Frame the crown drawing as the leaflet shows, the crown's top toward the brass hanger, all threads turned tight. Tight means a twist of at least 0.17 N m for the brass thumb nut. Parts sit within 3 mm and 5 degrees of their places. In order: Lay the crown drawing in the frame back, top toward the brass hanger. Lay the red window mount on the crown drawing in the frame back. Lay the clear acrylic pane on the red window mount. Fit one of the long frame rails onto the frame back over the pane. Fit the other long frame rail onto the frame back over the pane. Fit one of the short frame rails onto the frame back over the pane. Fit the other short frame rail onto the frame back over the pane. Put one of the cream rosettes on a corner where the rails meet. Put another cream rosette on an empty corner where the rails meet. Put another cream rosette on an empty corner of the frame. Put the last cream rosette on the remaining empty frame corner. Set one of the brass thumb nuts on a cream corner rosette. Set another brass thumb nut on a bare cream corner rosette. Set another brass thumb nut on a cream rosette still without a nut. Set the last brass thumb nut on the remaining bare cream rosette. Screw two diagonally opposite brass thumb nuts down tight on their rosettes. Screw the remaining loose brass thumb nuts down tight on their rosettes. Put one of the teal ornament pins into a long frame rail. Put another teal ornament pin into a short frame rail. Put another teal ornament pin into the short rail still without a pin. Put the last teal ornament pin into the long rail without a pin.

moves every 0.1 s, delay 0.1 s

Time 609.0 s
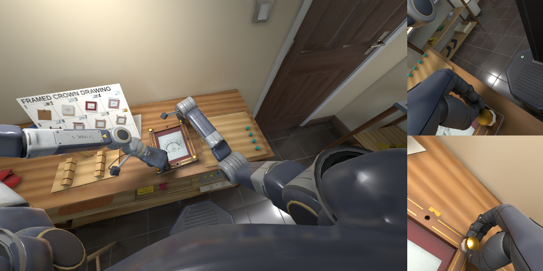C558 R469654374499600500458499591015t511530624i524559625m506561624r490543556l478542551e531620291 L454653301501600500402501520000t512453620i523454624m506446627r490458559l479459554e389547273 E487557

L501490500500490500500t504500501i500498501m501506497r500500498l500500499
L501496500500469500500t503509503i501489503m500497499r500502503l500500501
Rt511529489i497487495 L501499499499453500500t503521504i501479502m500485500r500501503l501502504
R500500500 L501499499500447500500t503526504i503474503m500482500r500501507l501502506
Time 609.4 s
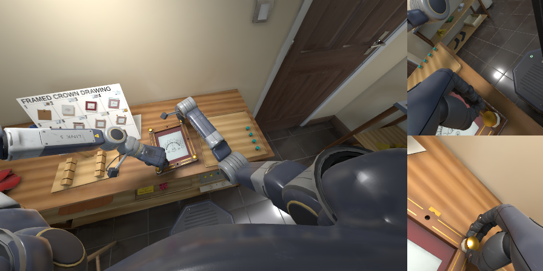C558 R469654373499600500458499591015t511530623i524559625m505561624r490543556l478542551e531620291 L454648301501600501400501499000t512453620i523453624m506446627r490458558l478459553e387542269 E487557

L501499500500446500500i500483500m501485499
L501500500500447499500t500509501i499491499l500500504
L501500501501447499500r500500502l500500502e498519505
L500500501500447500500e492539502
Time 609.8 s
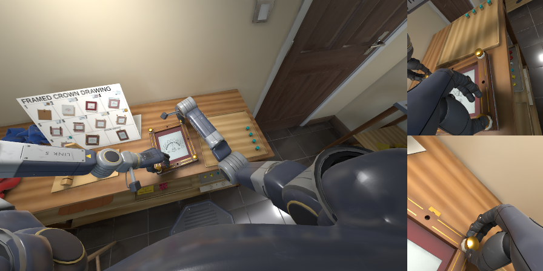C558 R469654374499600501458499591015t512530624i525559625m505561624r490543556l478542551e531620291 L455648301502600500431501427034t515478624i524430626m506429625r490460565l479461559e387538268 E487557

L499500500499447501500
L499500499499447501500e506562514
L501500498500457501500
Rt511530488 L501500499500478501500
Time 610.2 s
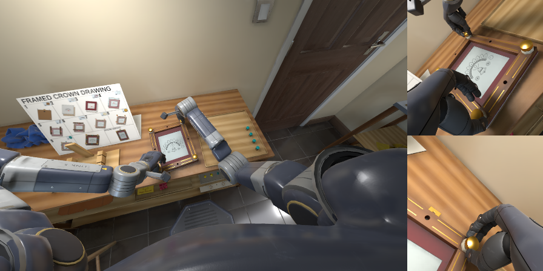C558 R470654374499600501458499591015t512530624i525559625m505561624r490543556l478542551e531620291 L454648301502600500505500400035t515478625i523428625m507428625r490460566l479461560e386558270 E487557

L501500500500494501500
L501500501
hold
hold
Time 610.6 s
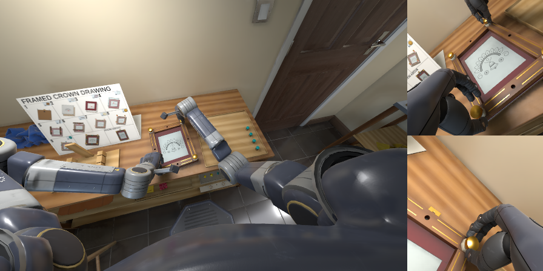C558 R469654374499600501458499591015t513530624i525559625m505560624r490543556l478542551e531620291 L454648300501600500524500403035t515478625i523428625m507428625r490460566l479461560e388566272 E487557

hold
L501500500
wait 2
L493501499
L486503499500499501500e493491492
L487507499
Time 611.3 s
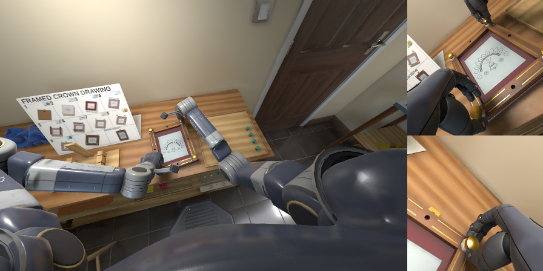C558 R469654374499600501458499591015t513530624i525559625m505560624r490543556l478542551e531620291 L454648301501600500524500403035t515478625i523428625m507428625r490460566l479461560e387566271 E487557

L493511499
L498511499
L500509499
L500505500
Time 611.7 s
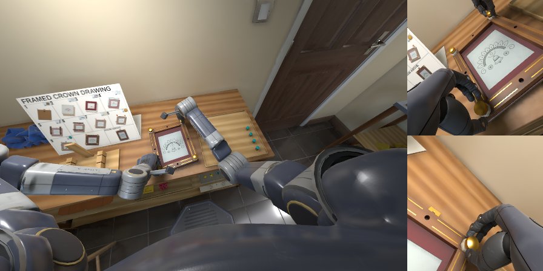C558 R470654374499600501458499591015t513530624i525559625m505560624r490543556l478542551e531620291 L449652301500600500525500403035t515478625i523428625m507428625r490460566l479461560e386566269 E487557

Rt511530488i496486495
L501500499
L501500499t500495500i500503500m500504500
Lt500494500i500504500
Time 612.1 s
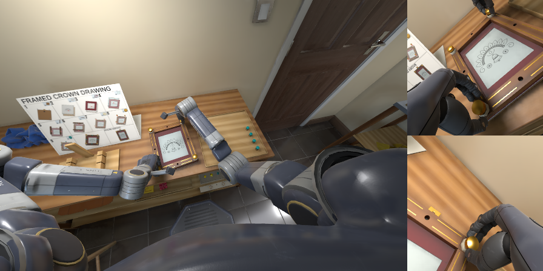C558 R469654374499600501458499591016t514529624i523560626m505560624r490543556l478542551e531620291 L449654301500600500525500403035t515478625i523428625m507428625r490460566l479461560e386567269 E487557

Lt500494500m500505500
Lt500495500i500504500m500505500
Lt500495500i500504500m500505500
Lt500500499i500504500m500505500
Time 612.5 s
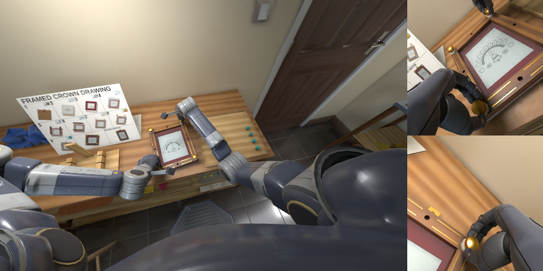C558 R469654374499600501458499591016t516529624i523560626m505560624r490543556l478542551e531620291 L449654301500600500525500403024t515472625i523432625m506433625r490460566l479461560e386567269 E487557

Lt500501499i500504500m500505500
Li500504500m499500500
Rt507530488i498485494m500491496 Li500504500m500499500
Lt500498500i500501500m500502499
Lt500494499i500502499m500504499r500500499l500500498
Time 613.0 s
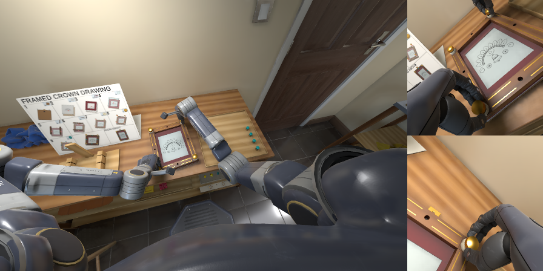C558 R469654374499600501458499591016t516529624i523560626m505560624r490543556l478542551e531620291 L449654301500600500525500403021t515473624i524437626m506437625r490460566l479461560e386567269 E487557

Lr500500497
Ll501500497
Rt506530488 Lm500503499r500500497
Lt501494499i499503499m500504499r500500497l501499497
hold
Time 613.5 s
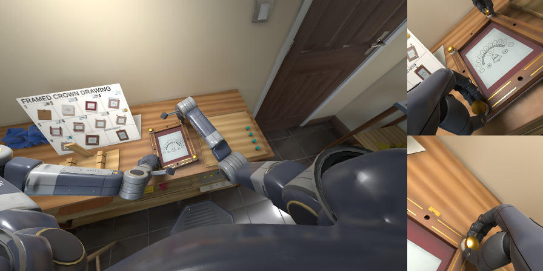C558 R470654374499600501459499591016t516529624i523560625m505560624r490543556l478542551e531620291 L449654301500600500525500403019t515471624i524437625m506438625r490460563l479461557e386567269 E487557

Lt501493498i499504499m500505498r500500497l500500498
Lt501490498i499505499m500506498r500500497l500500498
R500500500t505530488 L501499499t501483495i499509497m500509496
Lt502477492i498511496m499512495r499499498l500499498
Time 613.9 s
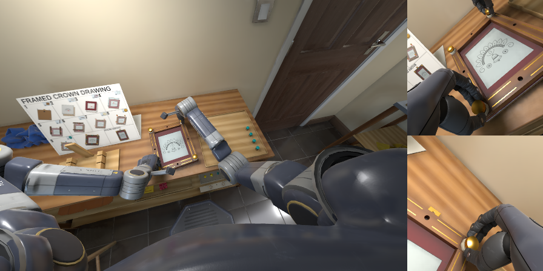C558 R470654374499600501459499591015t515529624i523560625m505560624r490543556l478542551e531620291 L449654301500600500525500403018t515471624i523438625m506439625r491460559l479460554e386567269 E487557

R501500500 Lt502477492i498512496
L501499500t502476491i498512496m499513494r499499499
Li498513496r500499499l500499499
Lt503475491m500513494
R500502500 L501501500r500499499l500499499
R500503500 L501503499
Lt503473490m499514494r500499499
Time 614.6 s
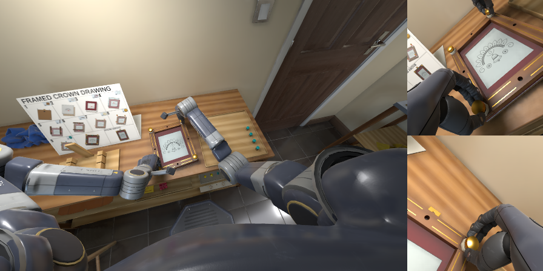C558 R470654374499600501459499591015t515529624i523560625m505560624r490543556l478542551e531620291 L449654301500600500525500403016t515470624i523439625m506439625r490458557l478459552e386567269 E487557

Lt503472489i498514495m499515493
hold
Rt504530488
R501502500500502500500
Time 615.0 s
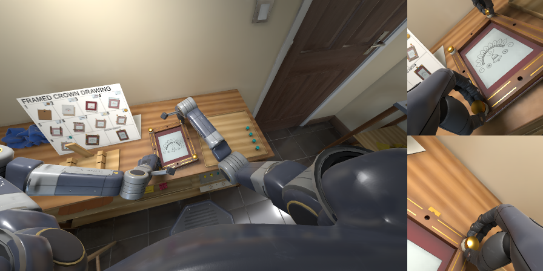C558 R469654374499600501459499591015t515529624i523560625m505560624r490543556l478542551e531620292 L449654301500600501525501403016t515470624i524439625m507439625r490457556l478458551e386568269 E487557

R501502500500510500500
R501502500500517500500
R501502500500513500500
hold
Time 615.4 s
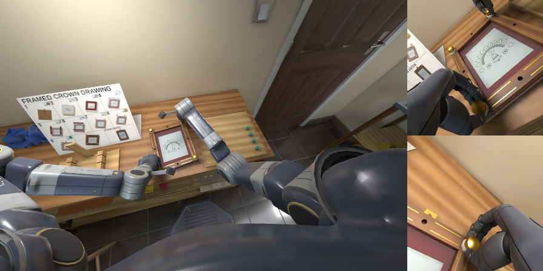C558 R469654374499600501471499596015t512530624i523560625m505561624r490543556l478542551e529620291 L449654301500600501525501403016t515470624i524439625m507439625r490457556l478458551e386568269 E487557

hold
R502502500499510500500
R502502500499518500500
R501502500500514500500
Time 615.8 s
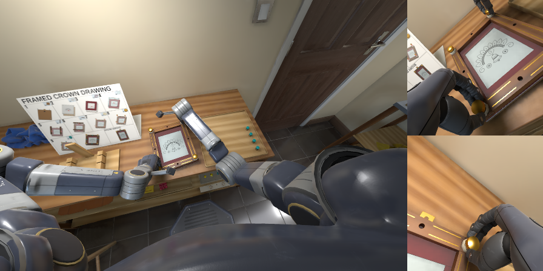C558 R469654374499600501480499598015t511530623i524559625m505561624r490543556l478542551e528619291 L449654301500600501525501403016t515470624i524439625m507439625r490457556l478458551e386568269 E487557

R502502500500506500500t509529489i498487495m501489496
R502502500
hold
hold
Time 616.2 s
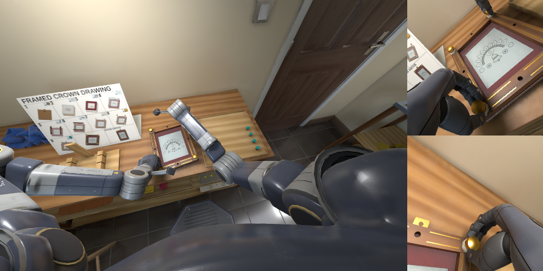C558 R469654374499600501492499600015t511530623i524559625m507561625r490543556l478542551e526618291 L449654301500600501525501403016t515470624i524439625m507439625r490457556l478458551e386568269 E487557

R501502500500506500500t510529488m499488495
R501502500500511500500
R501502500499509500500
hold
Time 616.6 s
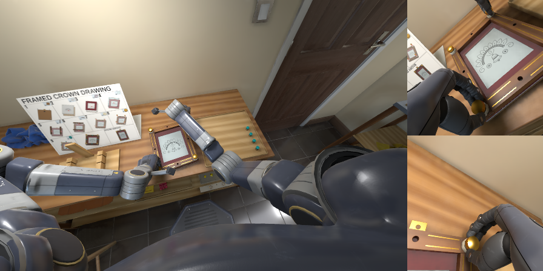C558 R469654374499600501501499600015t512530623i525559625m507561625r490543556l478542551e525618291 L449654301500600501525501403016t515470624i524439625m507439625r490457556l478458551e386568269 E487557

hold
R501502500500510501500
R501502500500518501500
R501502500500514500500
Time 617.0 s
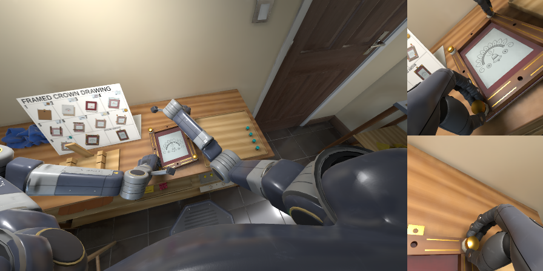C558 R469654374499600501512499599015t513530623i525559625m507561624r490543556l478542551e523617292 L449654301500600501525501403016t515470624i524439625m507439625r490457556l478458551e386568269 E487557

Rt510530488
hold
hold
R501502500500510500500
